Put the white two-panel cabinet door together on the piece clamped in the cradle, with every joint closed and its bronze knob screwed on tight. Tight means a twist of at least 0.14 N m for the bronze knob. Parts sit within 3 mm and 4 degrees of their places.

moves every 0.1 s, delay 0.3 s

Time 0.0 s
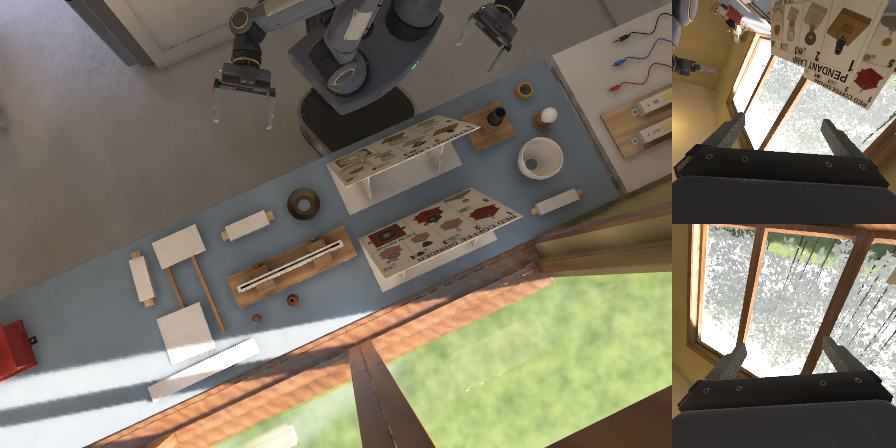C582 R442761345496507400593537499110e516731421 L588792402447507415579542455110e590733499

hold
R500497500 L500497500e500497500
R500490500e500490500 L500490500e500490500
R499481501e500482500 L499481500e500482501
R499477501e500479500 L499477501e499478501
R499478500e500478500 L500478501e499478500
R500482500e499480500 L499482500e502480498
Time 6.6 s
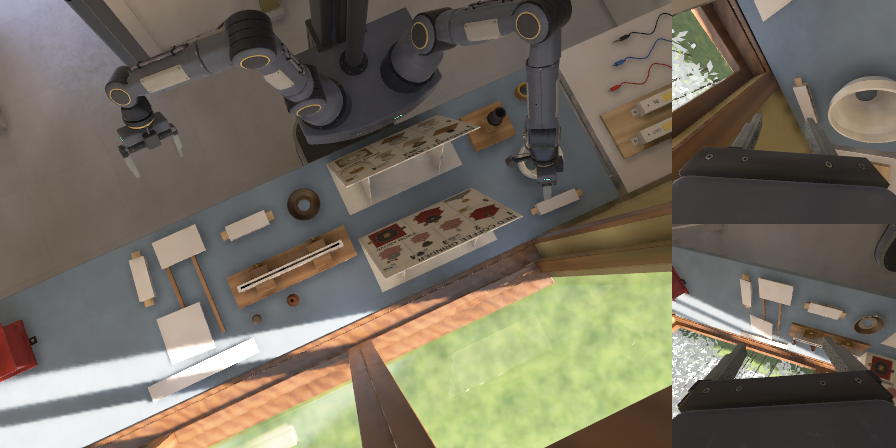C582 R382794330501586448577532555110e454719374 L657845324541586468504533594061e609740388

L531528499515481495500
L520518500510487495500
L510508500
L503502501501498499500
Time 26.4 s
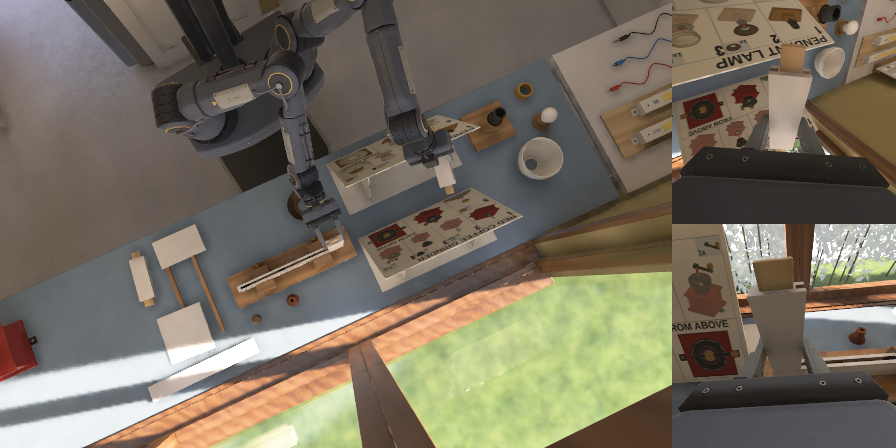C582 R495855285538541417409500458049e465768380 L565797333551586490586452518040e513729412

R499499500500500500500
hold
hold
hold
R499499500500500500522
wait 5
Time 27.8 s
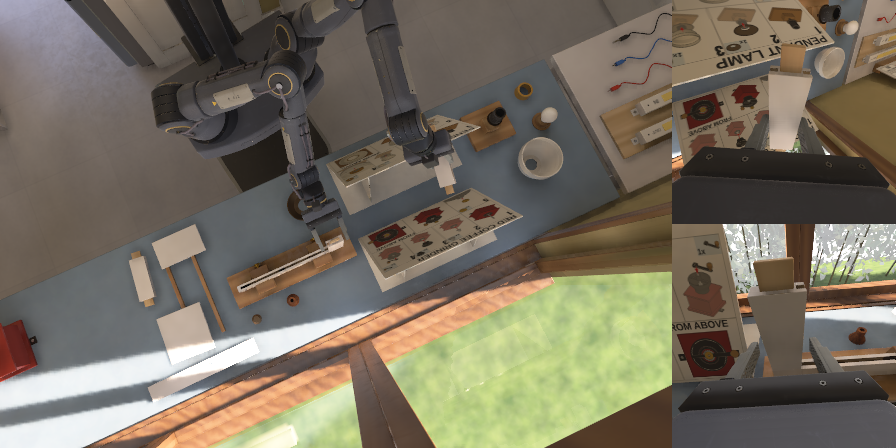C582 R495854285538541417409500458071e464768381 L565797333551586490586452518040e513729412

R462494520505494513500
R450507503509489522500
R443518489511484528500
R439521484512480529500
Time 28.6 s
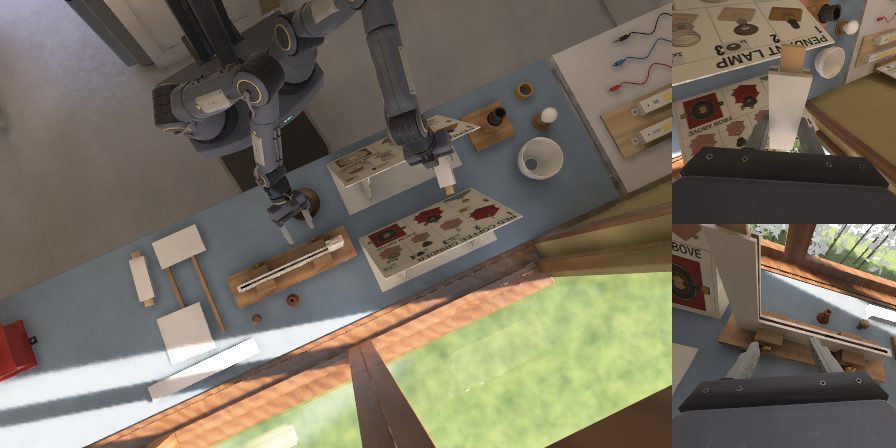C582 R463858290532571438433471432071e447743355 L565797332551586490586452518040e513729412

R439512486503471521500
R438510485500469519500e462501463
R439508486498469517500e471505471
R439505487495469517500e482509476
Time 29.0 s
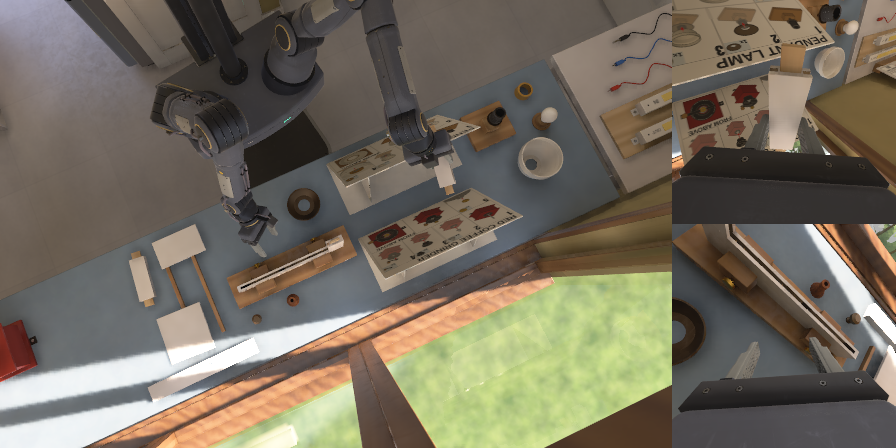C582 R437865283525587457476463410071e427739330 L565797333551586490586452518040e513729412

R439503487493468516500e490513478
R439502487491467515500e494518477
R440502486490467515500e492522475
R440501486490468516500e489523474
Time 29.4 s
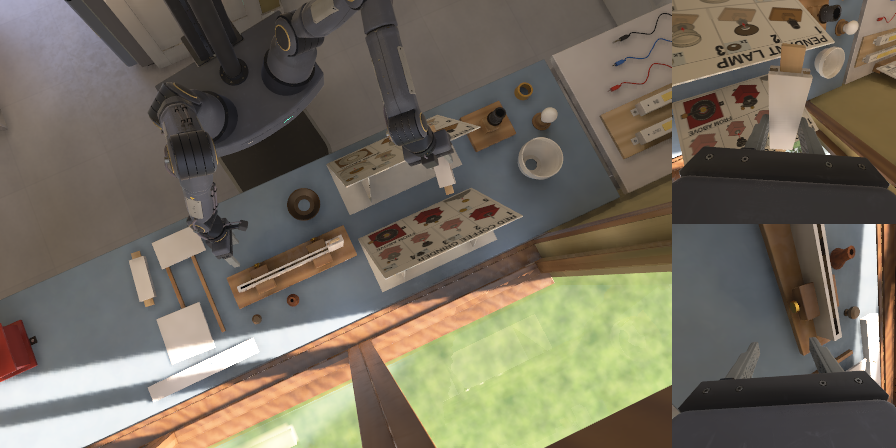C582 R411868277520591463529458414071e418743319 L565797332551586490586452518040e513729412

R439501486490468516500e485525473
R439501486490467517500
R439502486491467517500
R439501486491468517500
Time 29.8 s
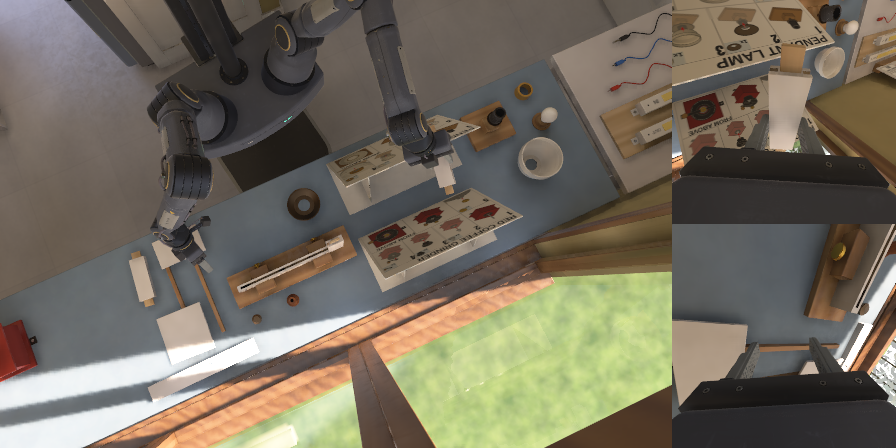C582 R385869270518590460574460445071e413752307 L565797332551586490586452518040e513729412

R439501486491468517500e469528478
R442501487491469517500e470528481
R448501489492473516500e470525486
R461500492494480512500e476518491
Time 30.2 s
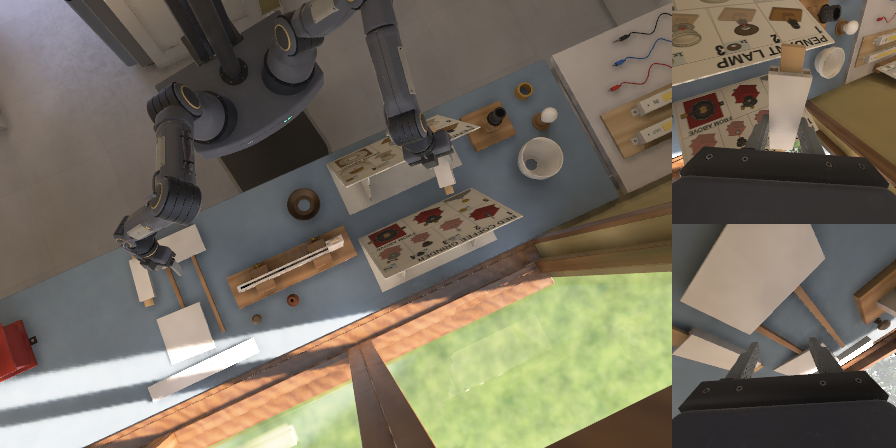C582 R359870263517588456597477492071e401764297 L565797332551586490586452518040e513729412

R476500495496487508500
R490499498
R498499500499499501500
hold
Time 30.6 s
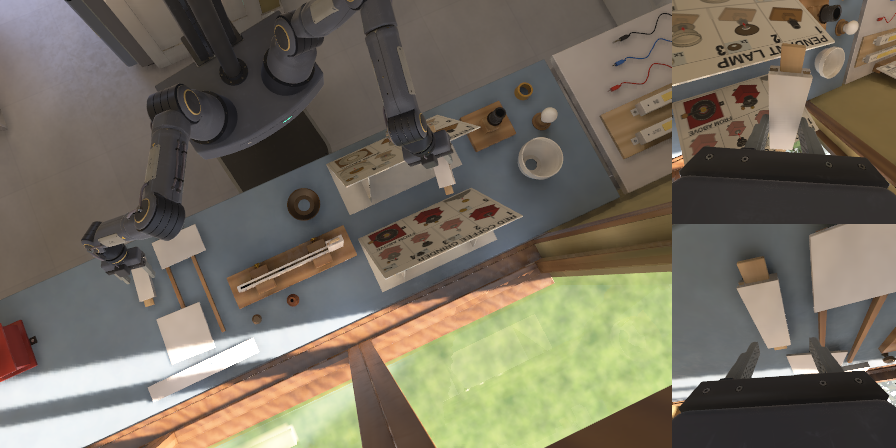C582 R339870258516587453596498529071e391772292 L565797332551586490586452518040e513729412

hold
R500499501
hold
R501499502
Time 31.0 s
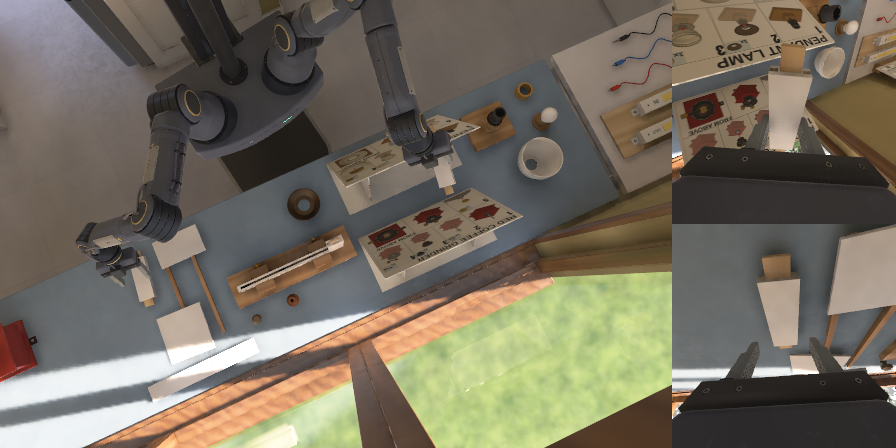C582 R338870258516587453595500532071e390772292 L565797332551586490586452518040e513729412

hold
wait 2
R501507498
R501515495
R501518495
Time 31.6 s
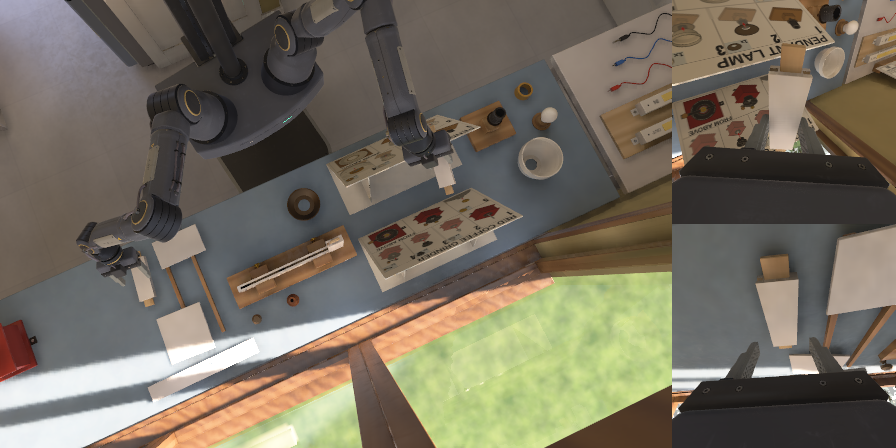C582 R338870258516587453595500532071e390772292 L565797332551586490586452518040e513729412

R501516496
R501514499
R500512500
R500510501
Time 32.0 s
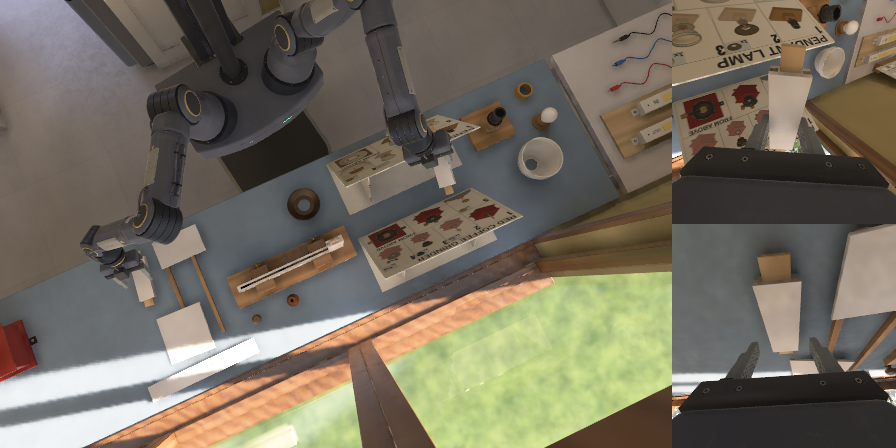C582 R339877256516587453595500532071e390777291 L565797332551586490586452518040e513729412

R500510501
R500506501
hold
hold
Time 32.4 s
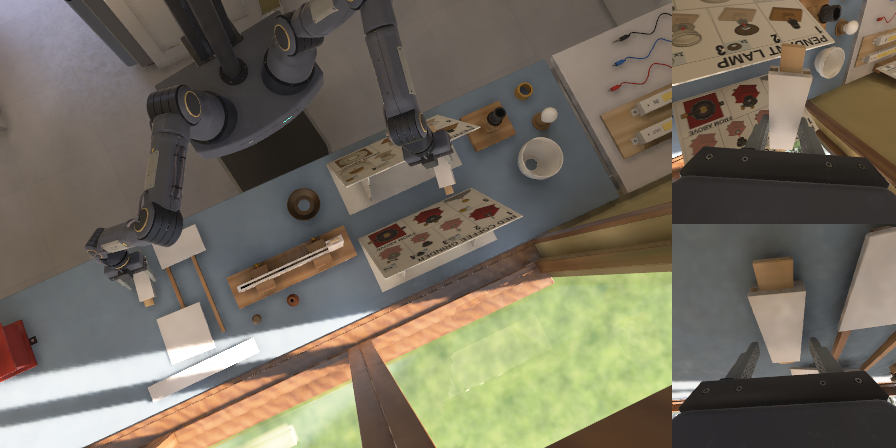C582 R339882256516587453595500532071e389781290 L565797332551586490586452518040e513729412

R500499501500500500460
R500499501500500500460
R500499501500500500460
hold
R500499501499500500460
R500499501499500500460
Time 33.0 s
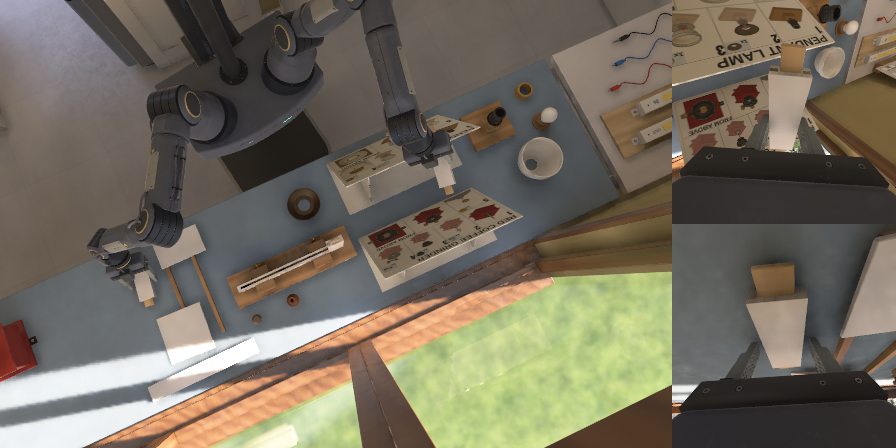C582 R339883256516587453595500532069e388781289 L565797332551586490586452518040e513729412

R500499501500500500490
R500499501500500500490
R500497501500500500490 L498499501500501500500
R500490501 L489501496503507499500
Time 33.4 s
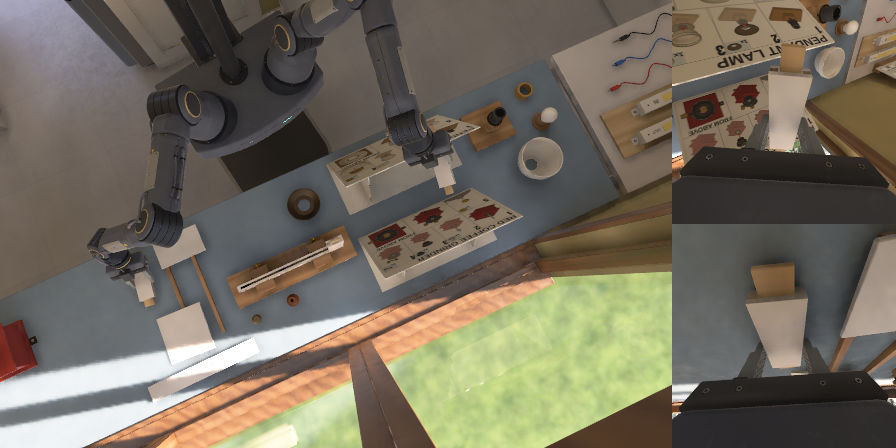C582 R339883256516587453595500532049e388781289 L565797332551586490586452518040e513729412

R500482500500501499500 L477503490506514498500
R502479499500503497500e505486504 L463505484510521498500
R505480497501506495500e507487504 L455507480512527497500
R508481494501511493500 L450508477513530496500
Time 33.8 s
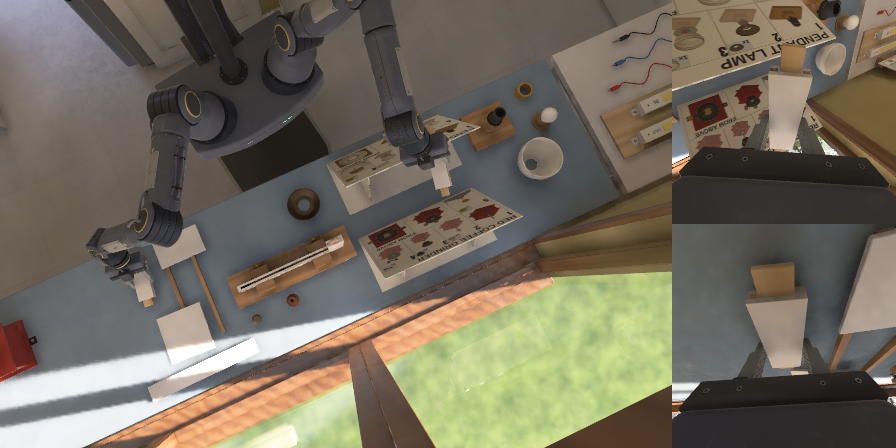C582 R339880255516587453595500531049e389778290 L560797330551585488586450507040e512729411

R510482492502515491500 L447508475513532495500
R513488490503517489500 L448508476513531495500
R515493488504519488500 L448508476513531495500
R516494487504521487500 L447508476513532494500
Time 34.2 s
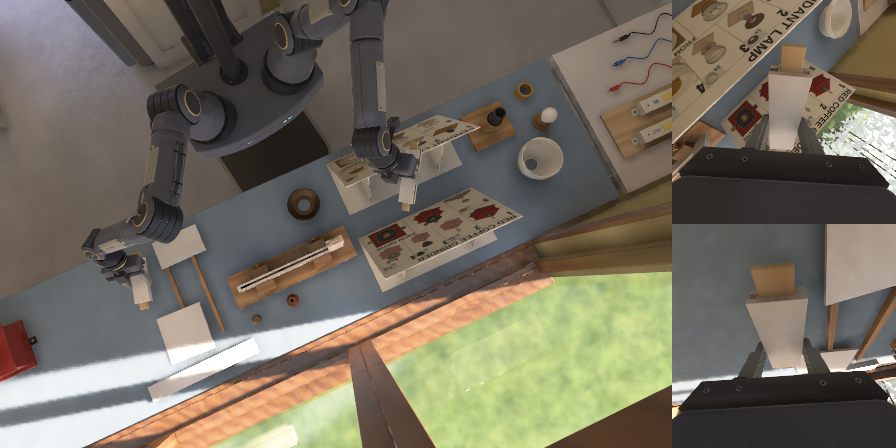C582 R342872253517586452598489516049e391772292 L539801319549585483576448461040e510729405

R515494488504521487500 L448508476513532493500
R515494489503520487500 L449509476512531493500
R515494488503520487500 L449510475510531492500
R515494488504520487500 L451513474508532490500
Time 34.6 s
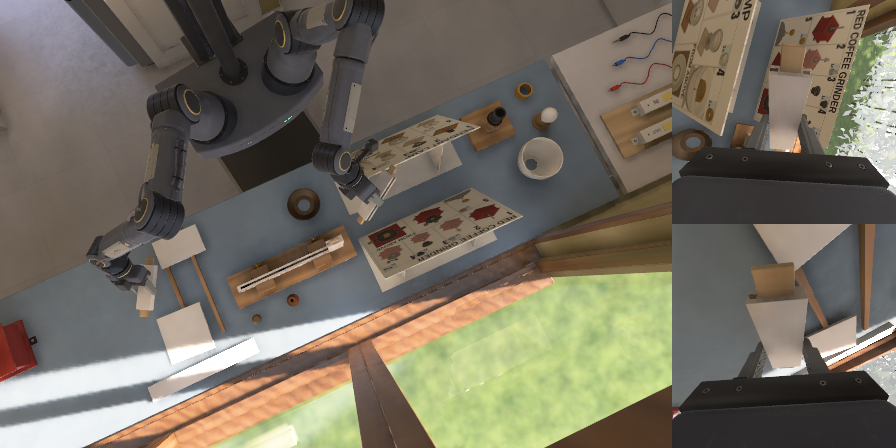C582 R348870247519586452595471485049e394768294 L517805308548585477543455422040e507732394

R516494488505520487500e508498502 L451516474506532489500
R516494488505521487500e509499501 L452519473503531487500
R515495488504521487500 L454521472501531485500
R515494488504521486500 L456524472499530483500
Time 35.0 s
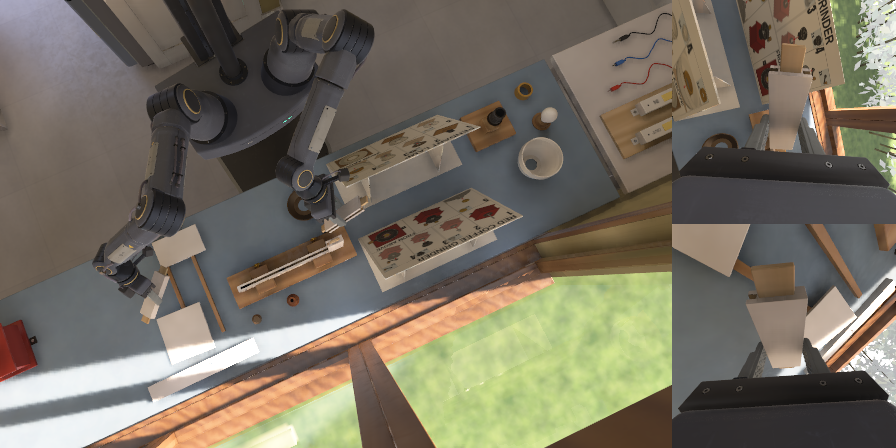C582 R355868241521585452578456456049e396766295 L495811296547582466495465407040e501736382

R515494489505521486500 L458526471496530481500
R515494489505519487500 L461527471494527480500
R515494489504518488500 L461529471493526479500
R512495491504516490500 L462528472491525477500
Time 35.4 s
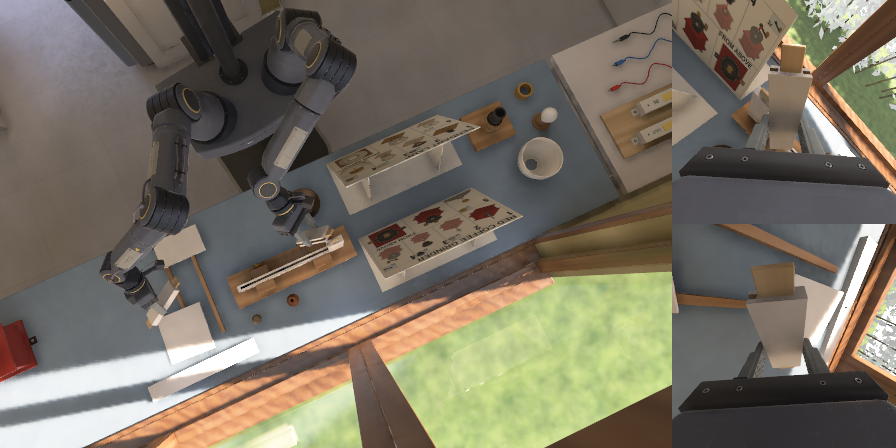C582 R361866236523584451551447432049e398765296 L476821283546570445447472420040e491742370

R511495492504514491500 L464528474491523477500
R509496494503511492500 L470526479492517480500
R507497496502508494500 L479522485494512485500
R503497499501505497500 L489519492496507492500
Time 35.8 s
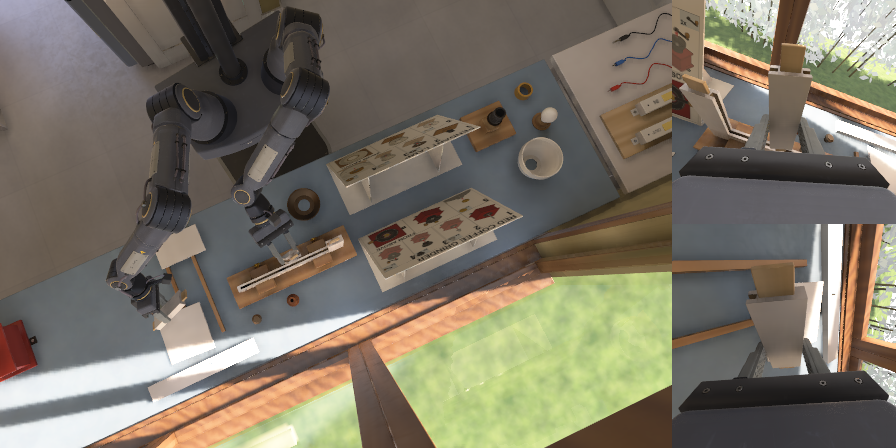C582 R367864231524584451524446419049e400764297 L459834270542548423415490448040e475753358

L497517498498502497500
L501510501
L501503502500500500500
hold
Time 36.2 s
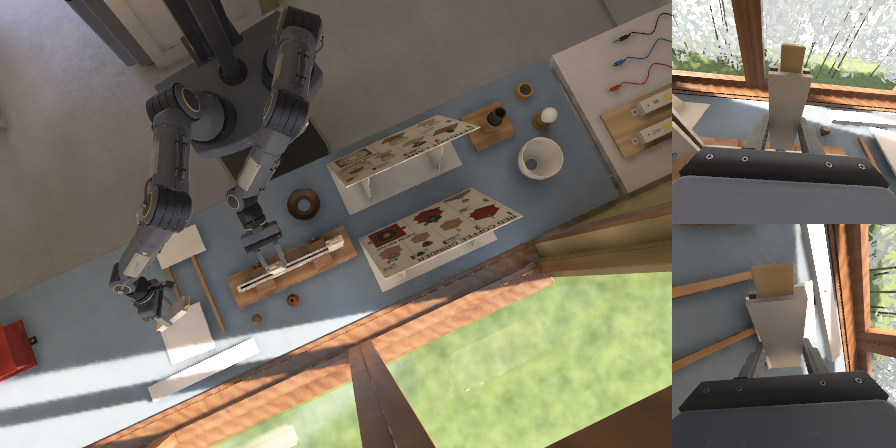C582 R368864230524584451514447416049e400763297 L453843265539537416409500458040e467762352

hold
R501499501
hold
hold
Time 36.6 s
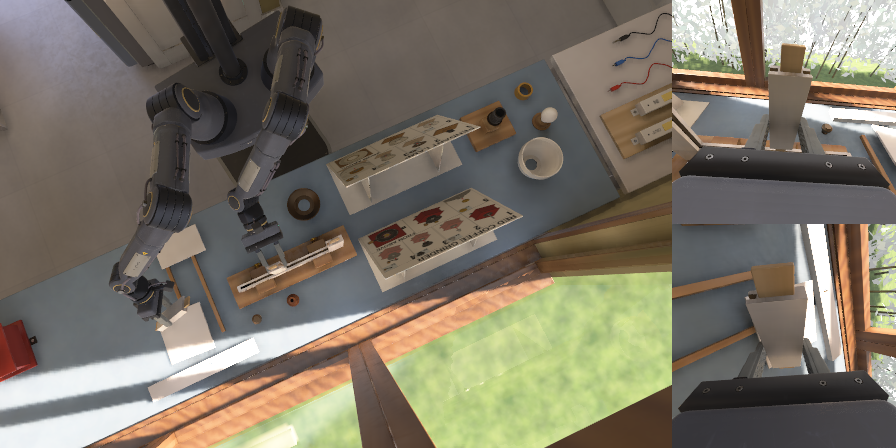C582 R369864230524584451514447417049e400763297 L453844265539538416409500458040e467763352

R501498502 L501499502
hold
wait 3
L501501500
L501503499
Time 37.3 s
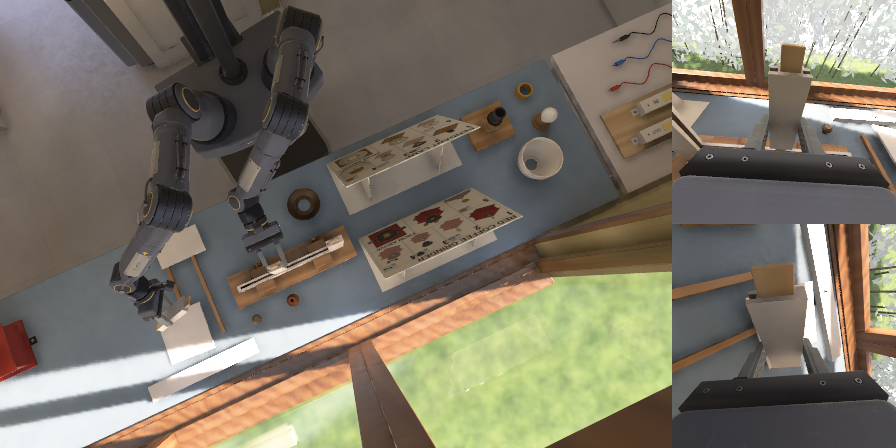C582 R369864230524584451514447417049e400763297 L454844265539538416409500458040e467763352

L501504499
L501503499
L501504499
L500504500
L500505501
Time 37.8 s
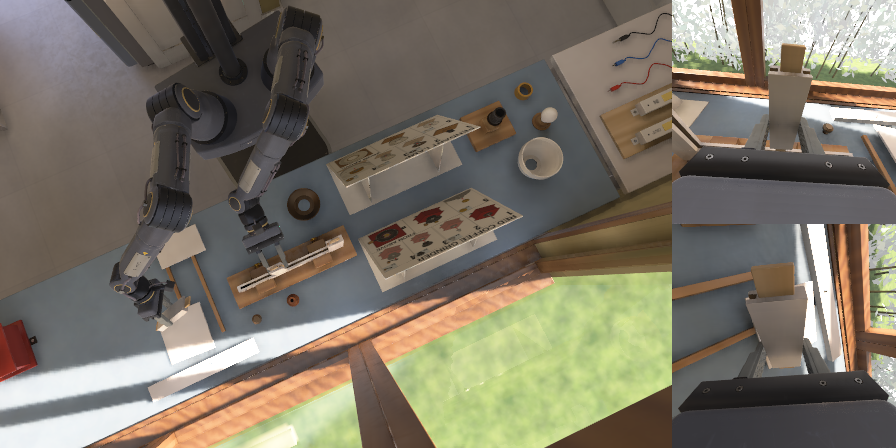C582 R369864230524584451514447417049e400763297 L454846264539538416409500458040e466765351

L500506502500500499500
L500499501500500500500
L501499501
hold
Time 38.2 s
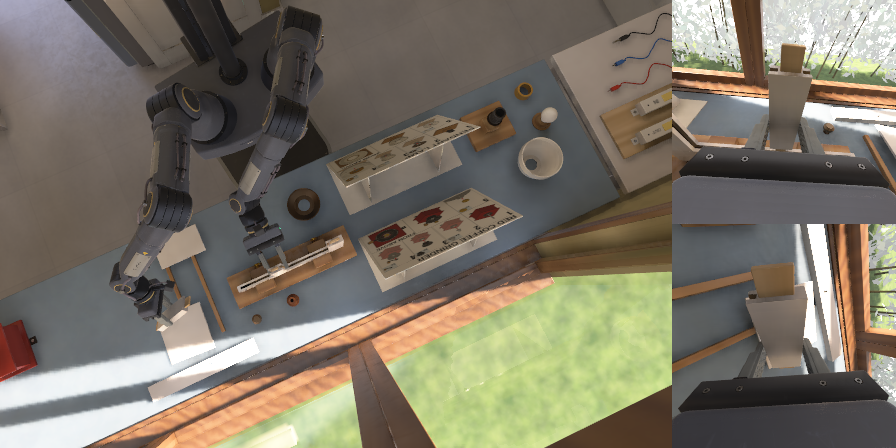C582 R369864230524584451514447417049e400763297 L454847264539537416409500458040e466766351

hold
hold
hold
L500498502
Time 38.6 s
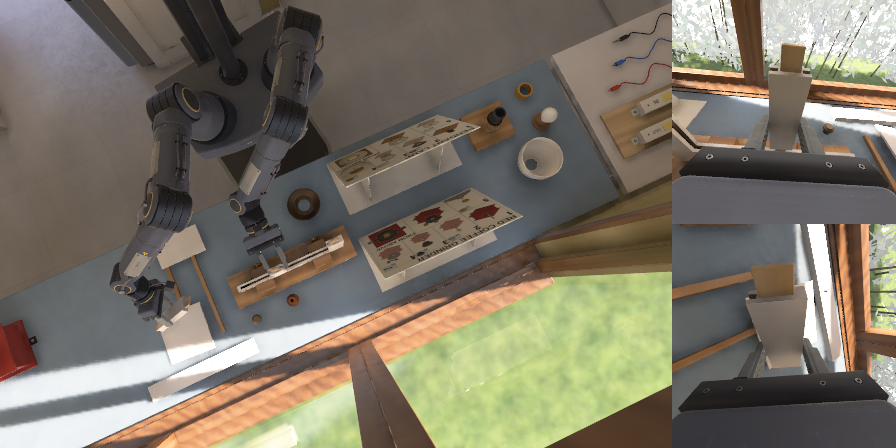C582 R369864230524584451514447417049e400763297 L454847264539537416409500458040e466766351

L500497502
hold
hold
L500498501
hold
